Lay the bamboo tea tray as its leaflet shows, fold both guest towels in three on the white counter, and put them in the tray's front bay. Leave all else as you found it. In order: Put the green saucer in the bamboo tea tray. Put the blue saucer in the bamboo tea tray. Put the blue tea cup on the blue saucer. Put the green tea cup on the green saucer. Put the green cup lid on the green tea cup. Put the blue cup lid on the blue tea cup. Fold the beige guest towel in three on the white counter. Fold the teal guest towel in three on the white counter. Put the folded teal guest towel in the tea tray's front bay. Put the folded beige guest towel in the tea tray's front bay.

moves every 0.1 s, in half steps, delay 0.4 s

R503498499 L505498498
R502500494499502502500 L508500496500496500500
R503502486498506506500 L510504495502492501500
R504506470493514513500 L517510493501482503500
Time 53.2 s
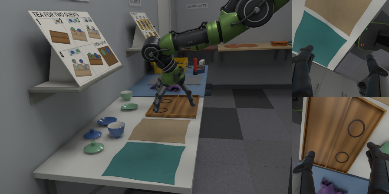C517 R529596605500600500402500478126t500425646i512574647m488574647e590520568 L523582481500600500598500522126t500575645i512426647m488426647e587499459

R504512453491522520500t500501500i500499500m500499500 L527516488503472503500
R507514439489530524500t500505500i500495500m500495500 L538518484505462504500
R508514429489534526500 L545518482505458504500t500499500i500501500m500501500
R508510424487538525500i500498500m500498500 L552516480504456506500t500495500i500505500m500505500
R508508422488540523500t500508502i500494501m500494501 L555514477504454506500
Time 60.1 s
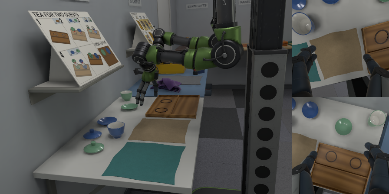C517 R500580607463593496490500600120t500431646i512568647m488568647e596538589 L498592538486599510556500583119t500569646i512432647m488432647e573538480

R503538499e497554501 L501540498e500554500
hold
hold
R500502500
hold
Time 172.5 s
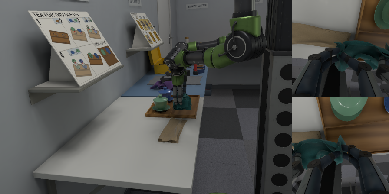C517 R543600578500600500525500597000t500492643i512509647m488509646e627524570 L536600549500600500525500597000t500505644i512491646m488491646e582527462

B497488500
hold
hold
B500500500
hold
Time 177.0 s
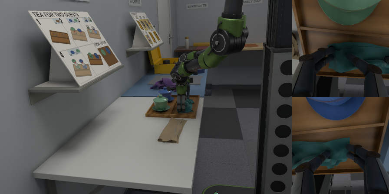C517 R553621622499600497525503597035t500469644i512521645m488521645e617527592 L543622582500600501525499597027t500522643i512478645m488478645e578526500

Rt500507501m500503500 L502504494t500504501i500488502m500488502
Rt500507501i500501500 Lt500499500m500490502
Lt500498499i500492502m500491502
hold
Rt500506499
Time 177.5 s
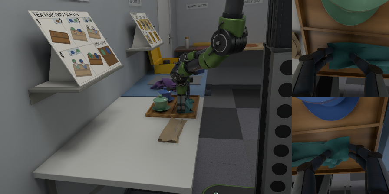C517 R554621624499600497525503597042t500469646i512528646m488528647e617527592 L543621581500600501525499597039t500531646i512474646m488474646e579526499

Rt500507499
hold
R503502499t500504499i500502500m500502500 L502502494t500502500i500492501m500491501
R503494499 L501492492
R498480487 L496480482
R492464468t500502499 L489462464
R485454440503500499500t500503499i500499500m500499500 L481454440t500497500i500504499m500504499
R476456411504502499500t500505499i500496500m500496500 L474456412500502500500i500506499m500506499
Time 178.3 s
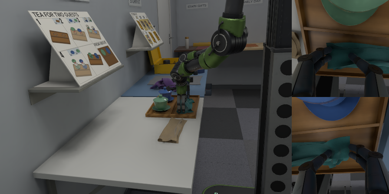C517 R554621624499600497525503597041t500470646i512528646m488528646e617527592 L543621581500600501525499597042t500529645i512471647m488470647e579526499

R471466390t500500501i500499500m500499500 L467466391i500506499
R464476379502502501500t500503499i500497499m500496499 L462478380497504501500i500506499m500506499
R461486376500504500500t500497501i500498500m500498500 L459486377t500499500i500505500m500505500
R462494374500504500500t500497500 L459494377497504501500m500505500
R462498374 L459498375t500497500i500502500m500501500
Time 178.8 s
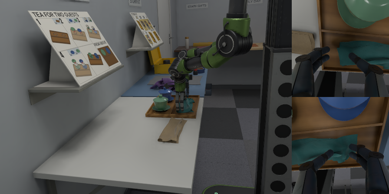C517 R551614614500600500525500597035t500476645i512528646m488528647e624526589 L539614571501600501525499597044t500528645i512468647m488467647e586527488

R463500372499502502500 L459502375497504501500t500500501i500501500m500502500
R463504372499504502500 L459504375t500501500i500501500
R464506373500504500500 L457508375496504501500t500501500
R462510374500504500500 L459510375
R462512374 L459514377496504501500
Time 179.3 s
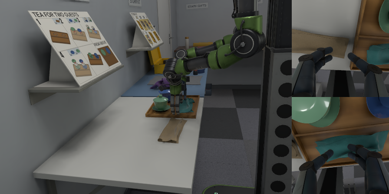C517 R543612591501600501527498596035t500473645i512526646m488526646e627526593 L531611547500600501527499596037t500527645i512473647m488473647e593527483

R463514383500502500500 L460516384
R469514396500502500500 L466516399
R476512417 L474514419
R485510442499502502500 L481510440497502501500
R492506463 L490506462
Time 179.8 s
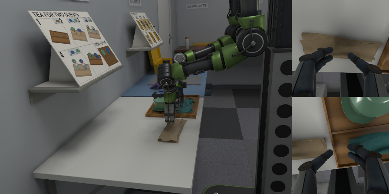C517 R535613564501600503529497596036t500473645i512526646m488526646e619527597 L522613522500600500529500596036t500527645i512474647m488474646e596527486

L496502482
R500500494
L500500500498500499500
hold
hold
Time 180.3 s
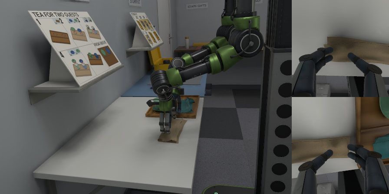C517 R530616548501600504531496595036t500473645i512526646m488526646e609527594 L517616505500600500531500595036t500527645i512474647m488474646e592527489

hold
R507486509
R517472523502498501500
R534456553
R550448581500496500500
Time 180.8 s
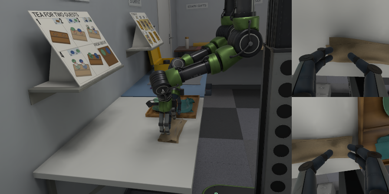C517 R530616547501600503531497595036t500473645i512526646m488526646e608527594 L516616504500600499531501595036t500527645i512474647m488474646e591527489

R561450604498496499500
R565456616497494501500
R567462621497494501500
R565468623497494501500
R558472612498496499500
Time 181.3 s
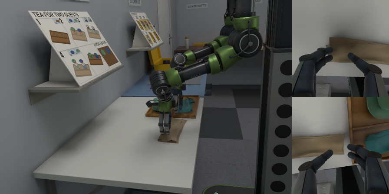C517 R535609556501600503529497596036t500473645i512526646m488526646e621527598 L516616504500600499531501595036t500527645i512474647m488474646e591527489

R551476596498496499500
R539482571
R527488550
R516494527
R508496513
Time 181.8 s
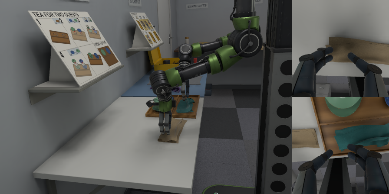C517 R547602579500600500526500597036t500473645i512526646m488526646e635524596 L516616505500600499531501595036t500527645i512474647m488474646e591527489

hold
hold
hold
hold
R495504485 L501494503
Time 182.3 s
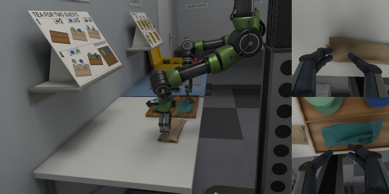C517 R552599589500600500525500597036t500473645i512526646m488526646e639523591 L516616504500600499531501595036t500527645i512474647m488474646e591527489

R484508467 L502492507
R468516436500502500500 L501492509
R452522409500504500500
R444526389502504501500
R439528379502504501500
R438534376500506500500
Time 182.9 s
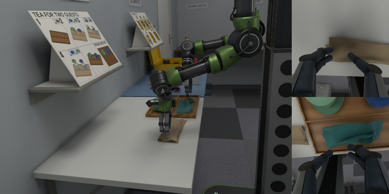C517 R551600586500600500525500597036t500473645i512526646m488526646e637524593 L516615505500600499531501595036t500527645i512474647m488474646e591527489

R439538379
R445542391497504501500
R454544409499504502500
R468536436
R479526458
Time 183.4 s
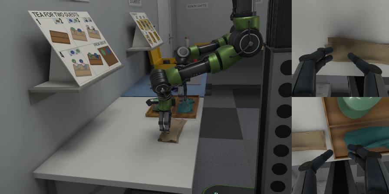C517 R540606566501600502528497596036t500473645i512526646m488526646e626526598 L516615506500600499531501595036t500527645i512474647m488474646e591527488

R488514479497502501500
hold
R501502498
hold
hold
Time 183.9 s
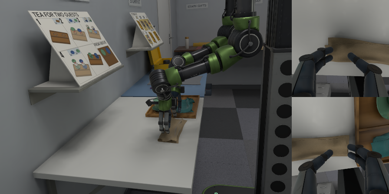C517 R530614548501600503530497595036t500473645i512526646m488526646e609527594 L516615506500600499531501595036t500527645i512474647m488474646e591527488

R502514501 L501512498499500502500
R502526501 L501526498
R500538500 L501538498
R501540498 L503540499
R501536498 L503534499
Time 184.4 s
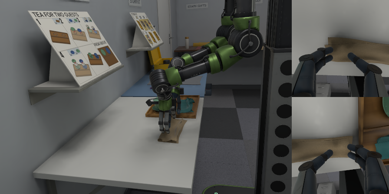C517 R530615547501600501531498595036t500473645i512526646m488526646e609527594 L516615506500600499531501595036t500527645i512474647m488474646e591527488

R503526499 L503524499
R502514501
hold
Rm500501500 L502504501
Ri500501500
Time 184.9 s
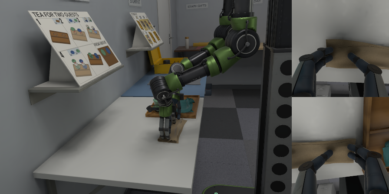C517 R529623547501600502531498595036t500473645i512526646m488526646e606527593 L516622505499600498531502595036t500527645i512474647m488474646e589527489

Ri500501501
Rt500500501m500501501
hold
hold
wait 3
R504504501 Lt500501501
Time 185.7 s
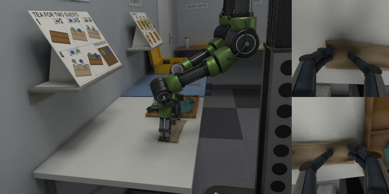C517 R529623547500600501531499595036t500473646i512526647m488526647e605527592 L516623505499600498531502595036t500527645i512474647m488474646e588527489

Rt500505500i500495500m500495500 Lt500496500i500505500m500505500
R503504499 L503504503
R501504496t500506500i500495500 L504504506t500495500i500505500
R500504494t500506500i500495500m500495500 L506504508t500495500i500505500m500504500
R502504494t500506499i500495500m500495500 L506504508t500495500i500505500m500504500
R502504494t500506499i500495500 L506504508t500495500i500505500m500504500
R502504494t500506499i500495500m500495500 L506504508t500495500i500505500m500504500
R501504492t500505500i500495500m500495500 L506504508t500495500i500505500m500504500
R501504492t500505500i500495500 L506504508t500495500i500504500m500504500
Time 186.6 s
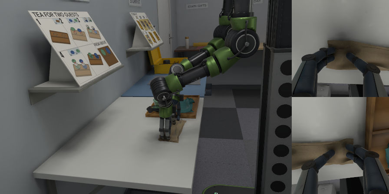C517 R529623546500600501531499595025t500478646i512521647m488521647e604527592 L516623506499600498531502595026t500523645i512480646m488479646e588527489

R501504492t500505500i500495500m500496500 L506504508t500495500i500504500m500504500
R500506494t500505500i500495500m500496500 Lt500495500i500504500m500504500
R500504494t500505500i500495500m500496500 L504504506t500496500i500504500m500504500
R500504494t500505500i500495500m500496500 L506504508t500495500i500504500m500504500
R501506492t500505500i500495500m500495500 L506504508t500495500i500504500m500504500
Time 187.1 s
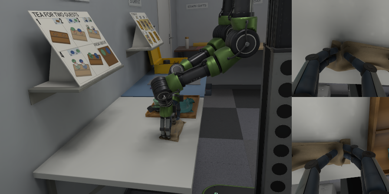C517 R528623544500600501531498595011t500486645i512513646m488514646e603527591 L517623508499600498531502595013t500515645i512487646m488484646e589527488

Rt500506500i500495500m500495500 L506506508t500495500i500505500m500504500
R501504496t500501500i500499500m500494500 Lt500495500m500505500
Rt500507497i500495498m500495498 L503506503500500500500t500499500i500506500m500505500
Rt500518491i500485494m500486494 L504504501i500501500m500505500
Rt500527484i500478489m500480489 Li500501499m500506499
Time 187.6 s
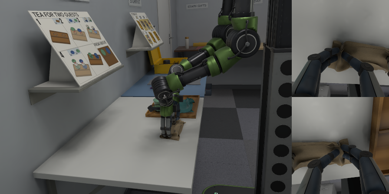C517 R528623543500600502531498595004t500490646i512510647m488512647e602526591 L517623509499600498531502595006t500511646i512489647m488487647e589527488

Rt500529482i500476488m500478488 Lm500507499
Rt500528482 Lm500504499
Lt500488495i500510496m500509496
Lt500478488i500518492m500516492
Lt500471482i500524488m500522488
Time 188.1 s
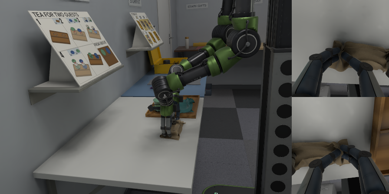C517 R528623542500600502531498595000t500493645i512508646m488509646e602526591 L517623510498600498531502595003t500510646i512491647m488490647e589527488

hold
R504498499 L502498501t500473483
R504490499 L504490501
R504472499 L504474499
R504454499 L504456499
R504440499m500479490 L506442500
R508436496i500479489 L510436501
R508444496 L510444501
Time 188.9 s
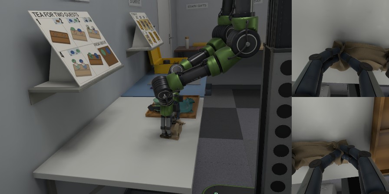C517 R528622542501600501531498595000t500493645i512507646m488508645e602527591 L518622510499600498531502595000t500508645i512492646m488492646e589527488

R508458496 L508458501
R504476499 L504474501
hold
R500494500
hold
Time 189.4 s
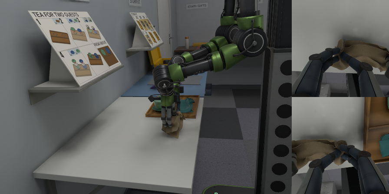C517 R529610542500600501531499595000t500493645i512506646m488507645e608527593 L519610510499600498531502595000t500508645i512491646m488492646e596527488

hold
hold
hold
R506496506 L504494506
R509490516 L509488516
R515482535500498500500 L516480533
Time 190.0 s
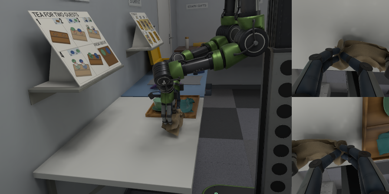C517 R529608541501600501531498595000t500493645i512506646m488507645e608527594 L519609510499600498531502595000t500508645i512491647m488492646e596527488

R521474554 L524474553500498500500
R531472579 L531472579
R539472599499498502500 L539472599
R545476613 L547474612503498499500
R546480620500496500500 L551478620503496499500
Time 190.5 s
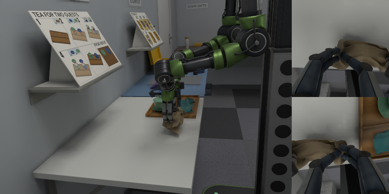C517 R530607545501600501530498595000t500493645i512506646m488507645e611527595 L520607513499600498531502595000t500508645i512491647m488492646e598526487

R548484623 L551482624
R548488623500496500500 L551486624503496499500
R548490623 L551488624
R547492625 L551492626504496499500
R549494626502496501500 L553494627
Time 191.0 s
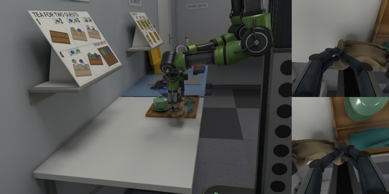C517 R538601567500600500528500596000t500493645i512506646m488507645e625526598 L529602535499600498529502596000t500508645i512491647m488492646e600526482

R549496626 L551496626504496499500
R546498622503496499500 L550496622
R544500615 L547498614
R537500598501498498500 L539498599503498499500
R531500579501498498500 L533498580
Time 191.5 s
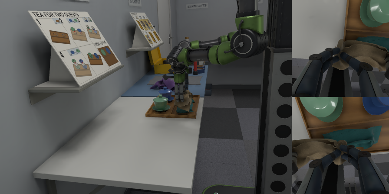C517 R549599595499600499526501597000t500493645i512506646m488507645e635524589 L540600563500600498526502596000t500508645i512491647m488492646e590527483

R522500559 L524498557
R516500540 L518498538502498501500
R510500520
R506500508 L506498508
hold
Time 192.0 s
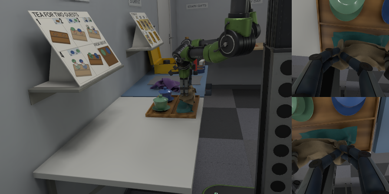C517 R556599614499600499525501597000t500493645i512506646m488507645e631525584 L548600582500600499525501597000t500508644i512491647m488492646e584527490

hold
hold
hold
R500508500t500523487i500482491m500483492 L499508497t500478487i500520490m500517491
R497520501t500519490i500485493m500486494 L497522497t500481490i500517492m500515493
R492540504t500517491i500487494m500488495 L490544499503500499500t500484492i500515494m500513495
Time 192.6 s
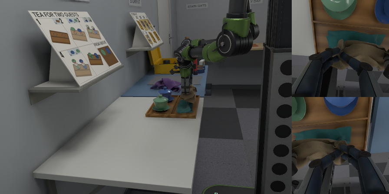C517 R557600618500600500524500597000t500493645i512506646m488507645e628525583 L549599586500600500525500597000t500508644i512491647m488492646e583527493

R487560506497500501500t500515493i500489495m500490496 L485562499t500485493i500514494m500511495
R485574507t500514493 L484576498504500499500t500487494i500513495m500510496
R485578505497500501500t500513494i500490496m500491497 L484580498504500499500t500488494i500512495
R488570504497500501500i500491496m500492497 L485572499t500488495m500509496
R490558503t500512495 L490558499t500489495i500511495
R496542501i500492497 L494542498
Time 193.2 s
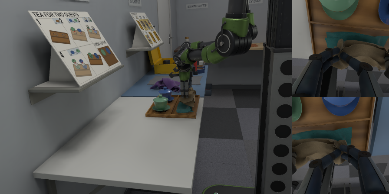C517 R556607619500600499524501597000t500493645i512506646m488508646e624526586 L547607586500600501525499597000t500508645i512491647m488492646e581527496

R498528499t500511495m500493497 L499528497m500508496
R501516498t500507496i500496498m500496498 Lt500494497i500506497m500505498
Rt500498499i500503499m500502500 L501508498t500502499i500499499m500498499
Rt500492500i500507500m500507501 Lt500507501i500495500m500494500
Rt500490501i500508501 Lt500508501i500494500m500493500
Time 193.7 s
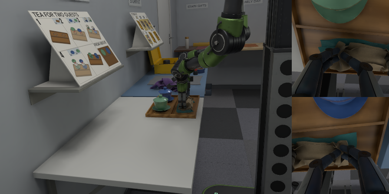C517 R553620620500600497524503597000t500493645i512507646m488508646e619527591 L545620586501600502525498597000t500508645i512491647m488492646e578526501

Rt500490502i500508501m500508502 Lt500508502i500493501m500492502
Rt500489502i500507501m500508502 Lt500507501i500493501m500493502
Rt500489503m500509503 Lt500506501i500493501m500493502
Rt500485503i500508501m500512502 Lt500509501i500489501m500488502
R503506503t500476502i500517500m500521501 L500504489t500518501i500480501m500478502
